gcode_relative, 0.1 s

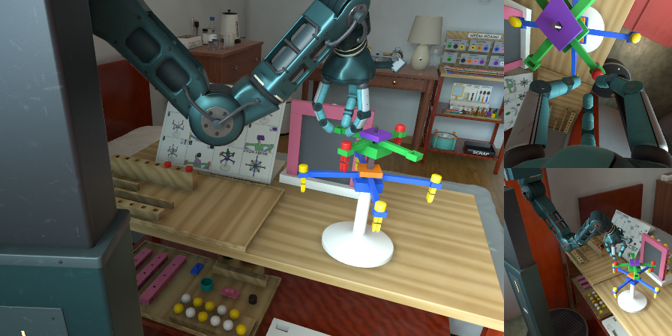R 208 -460 1099, 9 -4 -99, -87 48 -10, 28, tips 0 -22 152, 19 11 152, -20 11 152. Base. Camera -529 -294 1340, 91 1 -42, 3 -100 3

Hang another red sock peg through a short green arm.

G91 G1 X17.8 Y15.3 Z2.3 A-0.3 B-0.4 C1.3 S30.0
